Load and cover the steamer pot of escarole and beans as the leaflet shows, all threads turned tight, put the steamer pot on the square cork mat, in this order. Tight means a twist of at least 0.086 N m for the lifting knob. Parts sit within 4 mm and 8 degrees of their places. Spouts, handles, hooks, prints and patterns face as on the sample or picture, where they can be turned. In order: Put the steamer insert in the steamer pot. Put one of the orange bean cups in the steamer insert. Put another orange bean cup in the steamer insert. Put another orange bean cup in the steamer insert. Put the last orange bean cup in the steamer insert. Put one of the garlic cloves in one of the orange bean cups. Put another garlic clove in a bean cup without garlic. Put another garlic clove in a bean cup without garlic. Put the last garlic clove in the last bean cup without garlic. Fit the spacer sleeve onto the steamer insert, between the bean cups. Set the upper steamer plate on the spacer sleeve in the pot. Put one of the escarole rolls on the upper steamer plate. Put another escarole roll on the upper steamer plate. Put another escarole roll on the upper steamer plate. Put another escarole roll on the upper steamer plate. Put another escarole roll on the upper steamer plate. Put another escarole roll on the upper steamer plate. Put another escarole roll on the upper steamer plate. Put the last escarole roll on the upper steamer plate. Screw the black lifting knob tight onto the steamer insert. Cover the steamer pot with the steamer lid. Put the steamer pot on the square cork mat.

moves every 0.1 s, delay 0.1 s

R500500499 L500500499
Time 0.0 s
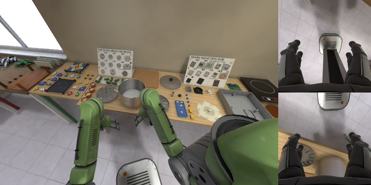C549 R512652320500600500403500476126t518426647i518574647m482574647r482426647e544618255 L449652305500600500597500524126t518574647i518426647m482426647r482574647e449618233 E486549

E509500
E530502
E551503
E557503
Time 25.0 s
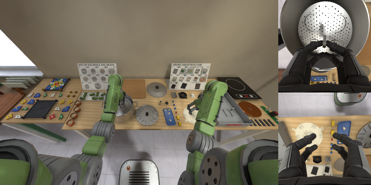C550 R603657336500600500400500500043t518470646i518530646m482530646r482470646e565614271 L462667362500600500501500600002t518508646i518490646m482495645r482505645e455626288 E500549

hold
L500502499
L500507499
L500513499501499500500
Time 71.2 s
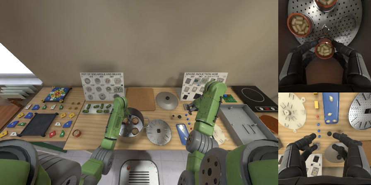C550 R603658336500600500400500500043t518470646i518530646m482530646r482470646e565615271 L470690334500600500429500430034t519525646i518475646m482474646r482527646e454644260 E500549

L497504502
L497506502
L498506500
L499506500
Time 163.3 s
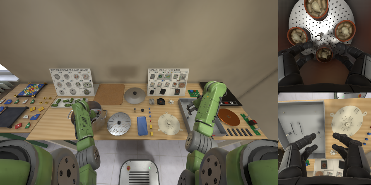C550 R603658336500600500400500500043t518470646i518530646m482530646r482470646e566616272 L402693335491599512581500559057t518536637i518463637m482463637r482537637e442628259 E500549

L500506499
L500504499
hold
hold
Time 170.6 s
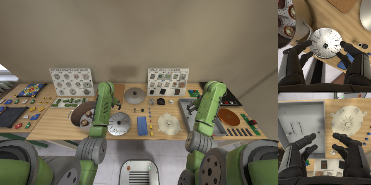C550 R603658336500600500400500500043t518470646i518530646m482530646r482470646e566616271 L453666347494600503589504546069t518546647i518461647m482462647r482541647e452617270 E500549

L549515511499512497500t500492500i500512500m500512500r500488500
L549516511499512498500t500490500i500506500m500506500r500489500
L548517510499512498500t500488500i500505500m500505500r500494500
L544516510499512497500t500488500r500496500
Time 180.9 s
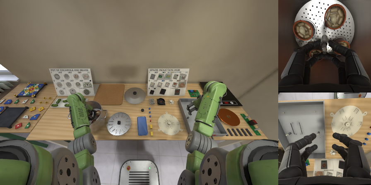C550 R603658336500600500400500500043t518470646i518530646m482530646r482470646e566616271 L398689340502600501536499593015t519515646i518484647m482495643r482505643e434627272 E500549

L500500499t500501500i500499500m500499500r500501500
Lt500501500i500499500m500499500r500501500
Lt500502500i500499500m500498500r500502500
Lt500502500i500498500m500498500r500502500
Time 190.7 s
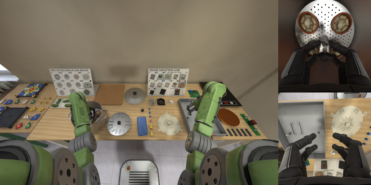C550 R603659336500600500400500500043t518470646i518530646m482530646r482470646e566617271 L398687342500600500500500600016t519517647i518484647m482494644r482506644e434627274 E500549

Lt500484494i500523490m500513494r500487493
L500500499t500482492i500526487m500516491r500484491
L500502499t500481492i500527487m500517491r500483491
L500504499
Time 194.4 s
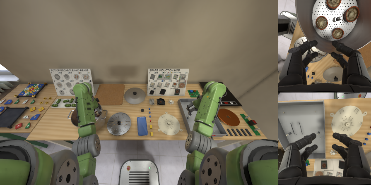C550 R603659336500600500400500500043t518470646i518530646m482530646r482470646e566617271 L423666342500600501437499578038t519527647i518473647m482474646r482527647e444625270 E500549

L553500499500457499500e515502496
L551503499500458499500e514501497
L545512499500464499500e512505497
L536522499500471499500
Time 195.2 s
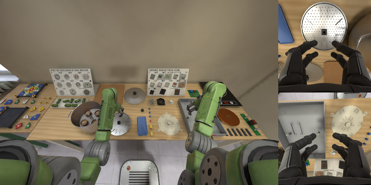C550 R603659336500600500400500500043t518470646i518530646m482530646r482470646e565617271 L455682342500600499400500500038t519527647i518473647m482473646r482527647e451635266 E500549

L499508499
L499502499501500500500
hold
hold
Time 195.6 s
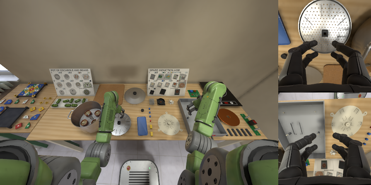C550 R603659336500600500400500500043t518470646i518530646m482530646r482470646e566617271 L455685342500600500400500500038t519527647i518473647m482473646r482527647e451636266 E500549

L499503498
L499509497
L499518495
L499525493
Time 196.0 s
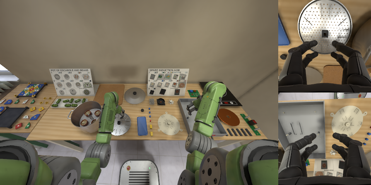C550 R603659336500600500400500500043t518470646i518530646m482530646r482470646e566617271 L455689341500600500400500500038t519527647i518473647m482473646r482527647e451637264 E500549

L499525493
L500521494
L500518496
L499515498
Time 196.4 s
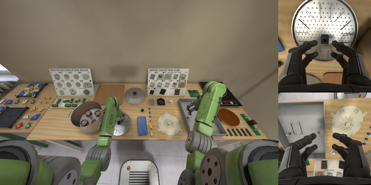C550 R603659336500600500400500500043t518470646i518530646m482530646r482470646e566617271 L455699339500600500400500500038t519527647i518473647m482473646r482527647e451641262 E500549

L499512499
L500509499
L500505499
hold
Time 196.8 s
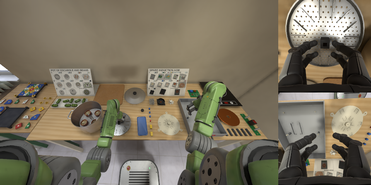C550 R603659336500600500400500500043t518470646i518530646m482530646r482470646e566617271 L455703338500600500400500500038t519527647i518473647m482473646r482527647e451642261 E500549

hold
Lt500497500i500503500m500502500r500497500
Lt500491500i500509500m500508500r500492500
Lt500488500i500512500m500511500r500488500
L499500499t500488500i500512500m500511500r500488500
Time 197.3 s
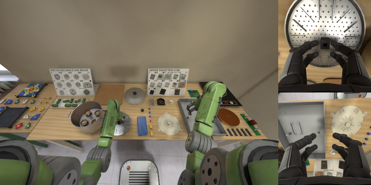C550 R603659336500600500400500500043t518470646i518530646m482530646r482470646e566617271 L455703339500600500400500500024t519520647i518479647m482479646r482521647e451642261 E500549

Lt500499500i500505500m500505500r500495500
Lt500492496i500513495m500510496r500490496
Lt500480489i500529484m500524486r500476486
Lt500469482i500542472m500536475r500464475
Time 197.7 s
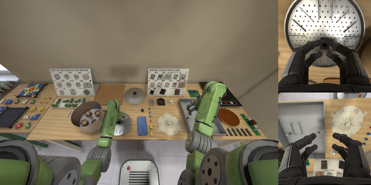C550 R603659336500600500400500500043t518470646i518530646m482530646r482470646e566617271 L455703339500600500400500500019t519517646i518483647m482492643r482507643e451642261 E500549

L499498499m500529480r500471479
L500494499t500468482i500543472m500528482r500472481
L500489499r500472482
L499480499
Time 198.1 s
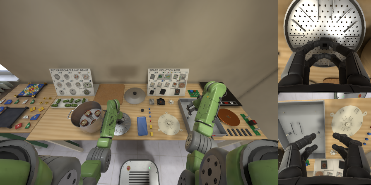C550 R603659336500600500400500500043t518470646i518530646m482530646r482470646e566617271 L455701338500600500400500500017t519516646i518483646m482495640r482505641e451641261 E500549

L499473499
L500476499
L500484500
L500491500
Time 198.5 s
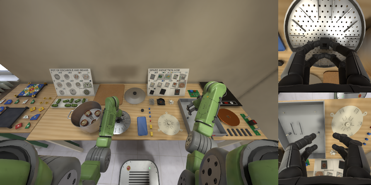C550 R603659336500600500400500500043t518470646i518530646m482530646r482470646e566617271 L455692339500600501400500500017t519516646i518483646m482495641r482505641e451639262 E500549

hold
hold
hold
L504494498
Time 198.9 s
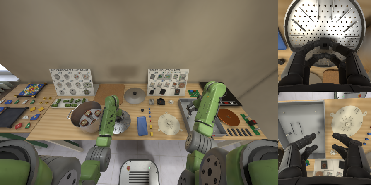C550 R603659336500600500400500500043t518470646i518530646m482530646r482470646e566617271 L455692339500600500400500500017t519516646i518483646m482495641r482505641e451639262 E500549

L510488498
L516476498
L519464498
L515454499
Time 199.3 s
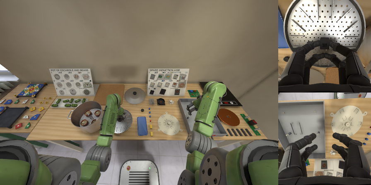C550 R603659336500600500400500500043t518470646i518530646m482530646r482470646e566617271 L461682338500600501400500500017t519516646i518483646m482495641r482505641e453636263 E500549

L507450499499499499500
L500456500e501471508
L492466500e499470504
L478479501e495477502
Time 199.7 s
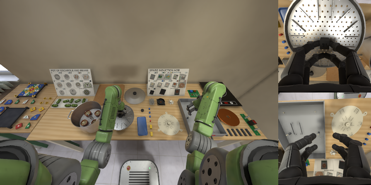C550 R603660336500600500400500500043t518470646i518530646m482530646r482470646e565617271 L462665338500600500400500499017t519516646i518483646m482495641r482505641e453626265 E500549

L465491502e492488503
L455497504e490494505
L449499505e488495507
L446499505
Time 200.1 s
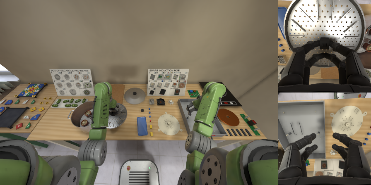C550 R603660336500600500400500500043t518470646i518530646m482530646r482470646e566617271 L443663340501600500400501499017t519516646i518483646m482495641r482505641e448622267 E500549

L446498505
L446499505500499501500
L446499505
L446498505
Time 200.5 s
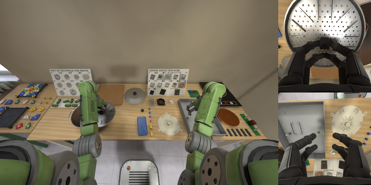C550 R603660336500600500400500500043t518470646i518530646m482530646r482470646e566617271 L417664343501600500400501499017t519516646i518483646m482495641r482505641e441620272 E500549

L447498505
L450499504
L454500504
L467506503500499501500
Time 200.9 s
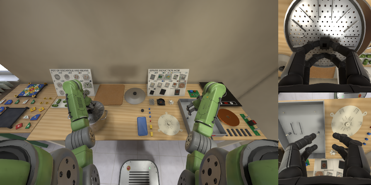C550 R603660336500600500400500500043t518470646i518530646m482530646r482470646e566617271 L398664345501600499400501499017t519516646i518483646m482495641r482505641e432618278 E500549

L481513501
L493516499
L500513499
L502507499
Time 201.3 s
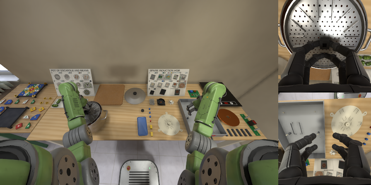C550 R603660336500600500400500500043t518470646i518530646m482530646r482470646e566617271 L393671346501600499400501498017t519516646i518483646m482495641r482505641e430620279 E500549

hold
hold
hold
L501501499501501500500
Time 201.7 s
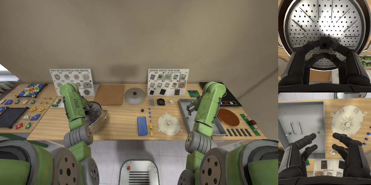C550 R603660336500600500400500500043t518470646i518530646m482530646r482470646e566617271 L393671346500600499400500498017t519516646i518483646m482495641r482505641e430621279 E500549

L502503499
L502505499501500500500
L501506499
L501507499
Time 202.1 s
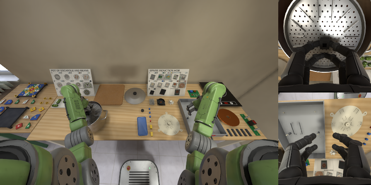C550 R603660336500600500400500500043t518470646i518530646m482530646r482470646e566617271 L393675346500600501400500498017t519516646i518483646m482495641r482505641e430623278 E500549

L500506499
L500506499
L500507499
L500509499t499469483i501543471
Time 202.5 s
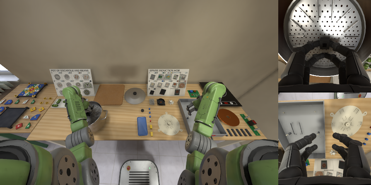C550 R603660336500600500400500500043t518470646i518530646m482530646r482470646e566617271 L393679346500600501400500498017t519516646i518483646m482495641r482505641e430624278 E500549

L501511498
L501510498
L501509499t500476489i501535481m500522488r500478487
Lt500491497i500513495m500508496r500492496
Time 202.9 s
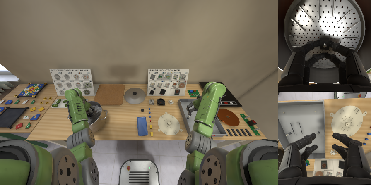C550 R603660336500600500400500500043t518470646i518530646m482530646r482470646e566617271 L393683346500600501400500498017t518516646i518483646m482495641r482505641e431626278 E500549

Lt500501500i500499500m500499500r500501500
Lt500501500
Lt500502500i500499500m500499500r500501500
Li500499500m500499500r500501500
Lt500505500i500495500m500493501r500508501
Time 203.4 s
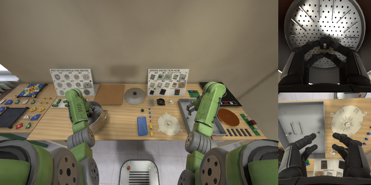C550 R603660336500600500400500500043t518470646i518530646m482530646r482470646e566617271 L393683346500600501400500498023t518519647i518480647m482492642r482507642e431626278 E500549

Lt500507500i500494500m500488503r500513503
Lt500505500i500495500m500486504r500514504
Li500498500m500489503r500511503
Lm500493502r500507502
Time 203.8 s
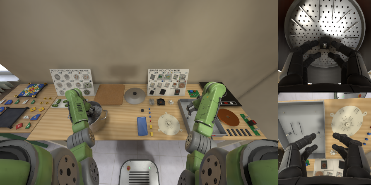C550 R603660336500600500400500500043t518470646i518530646m482530646r482470646e566617271 L393683346500600501400500498034t518525647i518475647m482479645r482522646e431626278 E500549

L500496498m500496501
L500492498
L500487499
L500484499r500501500
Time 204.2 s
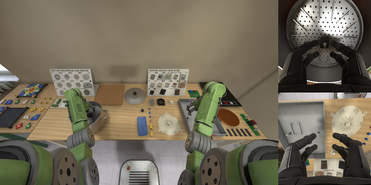C550 R603660336500600500400500500043t518470646i518530646m482530646r482470646e566617271 L393680346500600501400500498034t518525647i518475647m482476646r482524647e430625278 E500549

L500486499m500499500
L500490499
hold
L500498499
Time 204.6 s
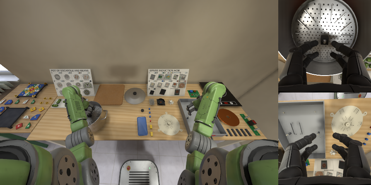C550 R603660336500600500400500500043t518470646i518530646m482530646r482470646e566617271 L393676346500600501400500498034t518525647i518475647m482475646r482525647e430624279 E500549

hold
hold
L501503499
L501508499500501500500
L500511500
